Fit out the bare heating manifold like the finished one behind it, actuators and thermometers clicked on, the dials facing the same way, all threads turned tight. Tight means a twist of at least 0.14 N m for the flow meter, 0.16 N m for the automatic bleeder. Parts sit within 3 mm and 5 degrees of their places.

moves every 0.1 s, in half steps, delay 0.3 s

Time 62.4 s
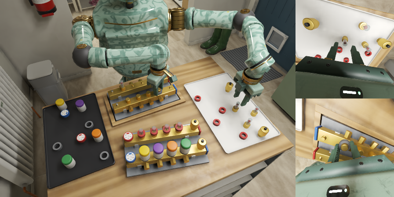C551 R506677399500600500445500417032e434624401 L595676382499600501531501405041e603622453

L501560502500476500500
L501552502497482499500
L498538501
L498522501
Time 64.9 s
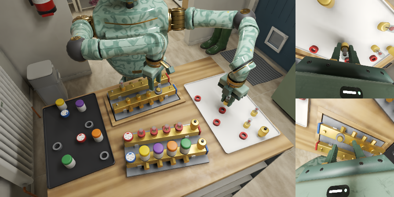C551 R501662396501600500446500416046e429615402 L580682385500600500561500421024e603622453

R395504441 L376476532501450502500
R392508440500496500500 L376480532501448502500
R392510440500494500506 L376482532501448502500
R395514441498494501500 L376482532501448502500e422436462
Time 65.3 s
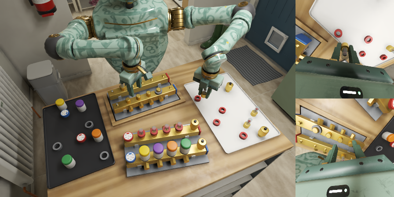C551 R479658384501600500449501414046e409613402 L555676392500600500583500444024e597611448

R395516441499494503500 L376482532501448502500
R395516441499494503500 L375482530501450502500e411452462
R396516443500494500500 L373484531501452502500e408462464
R397518442500494500500 L373484531499456503500e398462471
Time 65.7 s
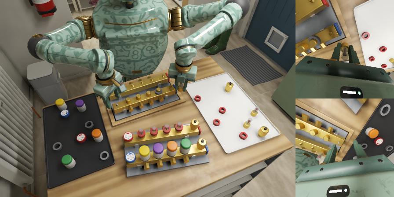C551 R456661371501600500452501412052e393614405 L529672398501600501598499478024e584599440

R395520441 L373486531499460503500e398470475
R395518441498496501500 L382488531499464503500e405484476
R397518442498496501500 L394494528501470502500e411490480
R404520446499496503500 L413500521501478502500e430504478
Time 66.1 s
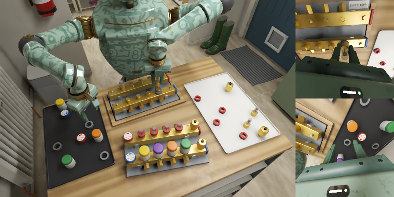C551 R434665358501600501456501410052e382616408 L503668404501600501599499513024e564589433

R413520451499496503500 L433508516499486503500e449512480
R429518458 L462520509499492503500e470516483
R447516468498498501500 L486526504
R466512479 L499522503
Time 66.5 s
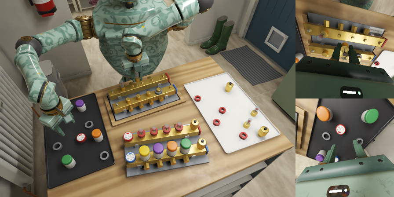C551 R412669346501600500458501409052e378619409 L482667409502600501594498535024e545587429

R479508488 L501516502
R490504494
R496502497500500500500 L501502502
L501500502
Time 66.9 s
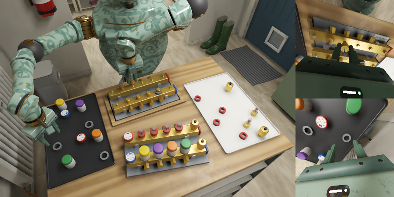C551 R400673339501600500460500408052e379622408 L477672410501600500593499538024e541590426

hold
hold
L499502503
L499506503502502499500
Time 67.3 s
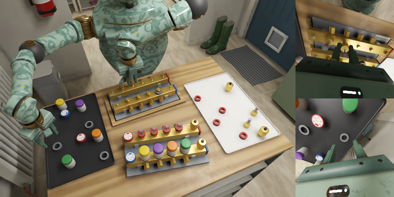C551 R398674338501600500460500408052e380622407 L477673410501600500593499538024e541590426

L501514502
L500518500500500500500
L501516502
L501510502
hold
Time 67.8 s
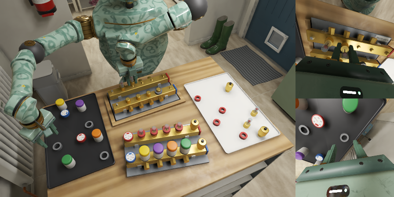C551 R398674338501600500460500408052e380622407 L477675410501600501593499537024e540591425

hold
L501502502500550500500
L499502503500598500500
R501500502 L499502503501620502500
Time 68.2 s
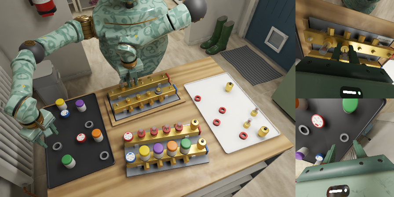C551 R398674338501600500460500408052e380622407 L477677410501600501593499537024e540592424

L499502503501622502500
L499502503500624500500
L499502503500624500500
L499502503500622500500
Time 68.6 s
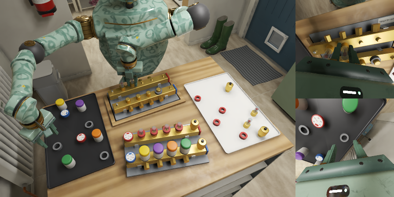C551 R398674338501600500460500408052e380622408 L477677410501600500600499493024e544599420

L499502503500622500500
L499502503500624500500
L499502503500624500500
L499502503500622500500e502564486
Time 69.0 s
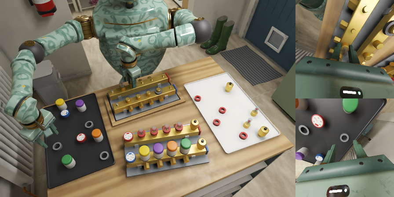C551 R398674338501600500460500408052e380622408 L477677410501600500548500412024e547611415

L499502503500622500500
L499502503500624500500
L499502503500624500500e492562493
L499500503500622500500
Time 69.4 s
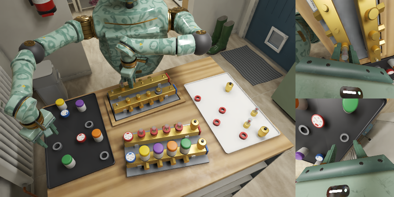C551 R398674338501600500460500408052e380622408 L477677410501600500473500404024e548623412

L499500503501622502500
L499500503501624502500e488558499
L499500503500624500500e488544499
L498500501500624500500e494522501
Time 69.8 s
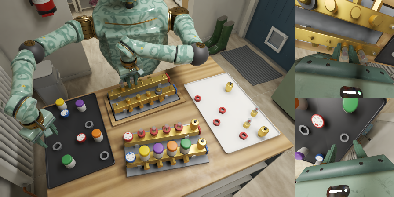C551 R398674338501600500460500408052e380622408 L477677410501600500404501471024e547635410

L498500501500624500500e498508501
L498500501500622500500e500502500
L498500501500614500514e500502500
L498500501500574500500
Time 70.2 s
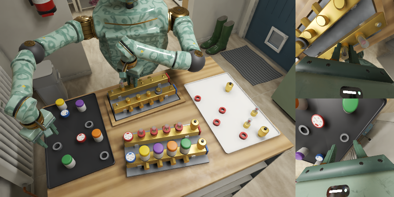C551 R398674338501600500460500408052e380622408 L477677410501600500418501557024e545642410

hold
hold
L501500502500492500500
L501498502500450500500
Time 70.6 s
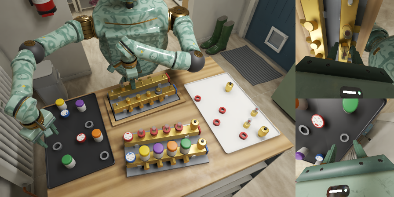C551 R398674338501600500460500408052e380622408 L477678410501600500479500598038e545643410

L501498502500406500500
L500498500500384500500
L500498500500378500500
L500498500500378500500
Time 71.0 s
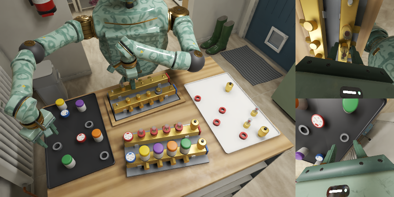C551 R398674338501600500460500408052e380622408 L477678410501600500466500594038e545641410

L499498503500380500500e507450506
L499498503500380500500
L501498502500380500500
L500498500500378500500
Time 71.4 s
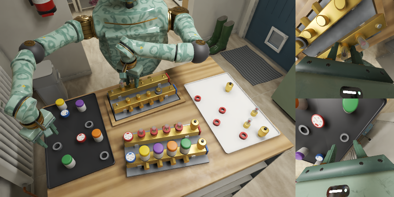C551 R398674338501600500460500408052e380622408 L477678410501600501411501545038e547629411

L501498502500380500500
L501498502500380500500
L501500502500380500500
L500500500500378500500
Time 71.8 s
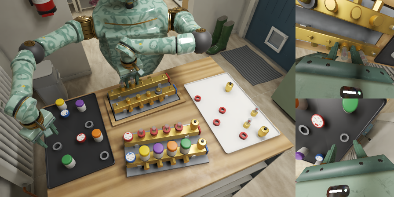C551 R398674338501600500460500408052e380622408 L477678410501600501414501449038e548618413

L500498500500378500500
L500498500500380500500
L501498502500380500500
L501498502500378500500
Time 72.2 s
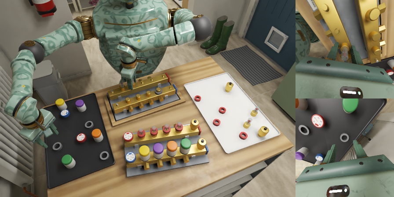C551 R398674338501600500460500408052e380622408 L477678410501600501474501403038e546606417

L501498502500378500500
L500498500500380500500
L500498500500380500500e484476517
L501498502500380500500e499496503
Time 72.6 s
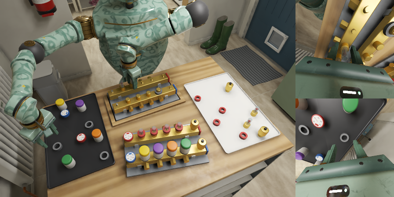C551 R398674338501600500460500408052e380622408 L477677410501600501568500426038e541594423

L503500501500386500462e507504497
L503500501500428500500
L501498502500472500500
hold
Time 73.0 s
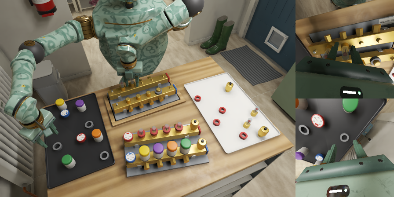C551 R398674338501600500460500408052e380622408 L477677410501600501600499506038e537589427

hold
hold
L499498503500550500500
L499498503500600500500
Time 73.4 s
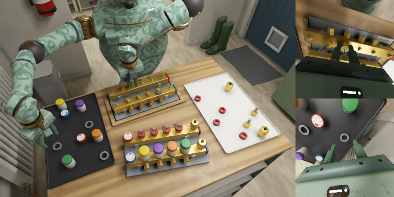C551 R398674338501600500460500408052e380622408 L477677410501600501592499538024e537588427

L499498503501622502500
L499498503501622502500
L499498503500622500500
L499498503500622500500
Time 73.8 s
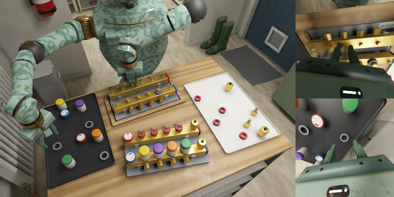C551 R398674338501600500460500408052e380622408 L477677410501600500600499493024e540593424

L499498503501622502500
L499498503500622500500
L501498502500620500500
L501498502500620500500
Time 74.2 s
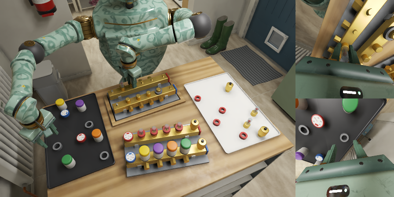C551 R398674338501600500460500408052e380622408 L477678410501600500557500418024e545605417

L501498502500622500500
L501498502500622500500e500560487
L501498502500620500500
L501498502500620500500
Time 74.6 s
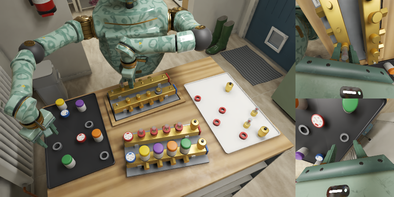C551 R398674338501600500460500408052e380622408 L477678410501600500472501404024e548617413

L500498500500620500500e497560493
L500498500501622502500
L500498500501622502500
L500498500500622500500
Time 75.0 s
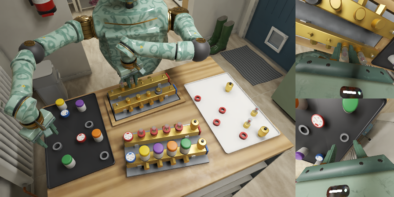C551 R398674338501600500460500408052e380622408 L477678410501600500408501461024e548628411

L498498501498620501500
L498498501501620502500e494526501
L498498501501622502500e498508501
L498498501498614501514e500496500
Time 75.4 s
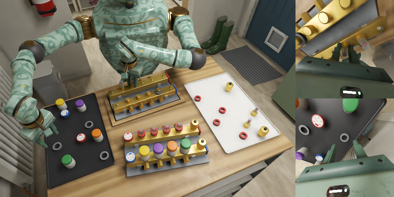C551 R398674338501600500460500408052e380622408 L477678410501600500412501547024e546640410

L498498501500572500500
L498498501501528502500
hold
L501500502500492500500
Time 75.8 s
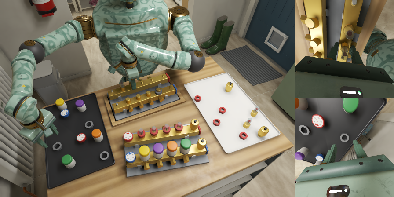C551 R398674338501600500460500408052e380622408 L477678410501600500475501597038e545643410

L499500503500450500500
L499498503500406500500
L499498503500382500500
L501498502500378500500
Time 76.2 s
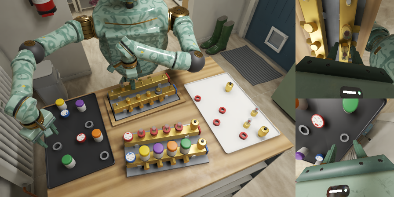C551 R398674338501600500460500408052e380622408 L477678410501600500475500597038e545643410

L501498502500378500500
L501498502500378500500
L500498500500380500500
L500498500500380500500e500454509
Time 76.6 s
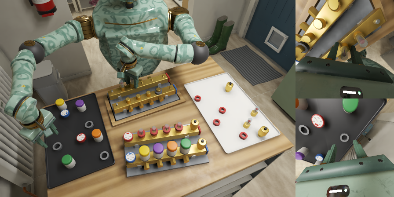C551 R398674338501600500460500408052e380622408 L477678410501600500411501545038e547632411

L499500503500380500500
L499500503500380500500
L501498502500378500500
L500498500500378500500
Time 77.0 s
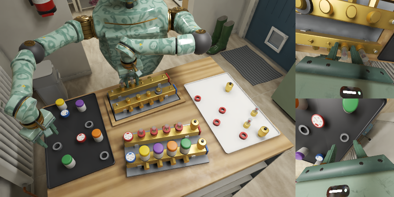C551 R398674338501600500460500408052e380622408 L477678410501600501409501459038e548620412

L500498500500380500500
L500498500500380500500
L501498502500380500500
L501500502500378500500
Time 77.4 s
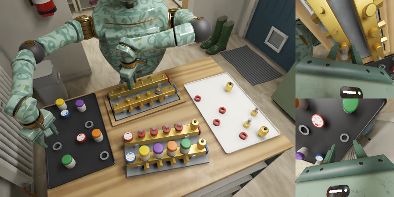C551 R398674338501600500460500408052e380622408 L477678410501600501464501407038e546609416

L501500502500378500500
L501498502500380500500e472444535
L503498501500380500500e474456530
L503498501500378500500e490478516
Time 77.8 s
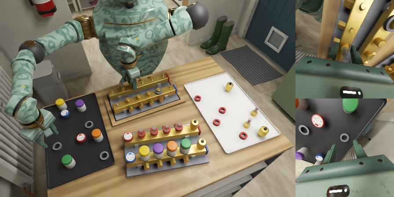C551 R398674338501600500460500408052e380622408 L477678410501600501559500419038e542597421

L500498500500378500500e496492506
L500498500500388500462e500500500
L501498502500428500500
hold
